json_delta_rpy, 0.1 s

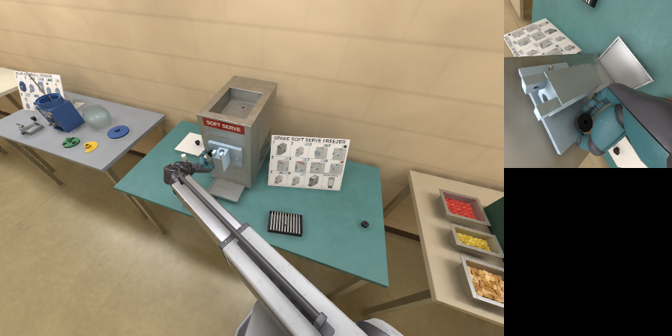R 607 645 267, 99 8 12, 14 -41 -90, 39, tips 15 20 122, 23 74 123, 6 74 123, -8 31 78, -18 32 70. Base. Head 21 48. Camera 26 202 961, 62 24 -75, 36 -93 0

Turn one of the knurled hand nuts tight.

{"arm": {"position": {"x": 0.1, "y": 0.5, "z": 0.6}, "rotation": {"roll": 0.9, "pitch": -0.1, "yaw": 0.1}, "grip": 0.37, "thumb": {"thumb_x": 0.4, "thumb_y": 3.8, "thumb_z": 0.0}, "index": {"index_x": 0.0, "index_y": -3.0, "index_z": 0.0}, "middle": {"middle_x": 0.0, "middle_y": -3.5, "middle_z": -0.1}}}
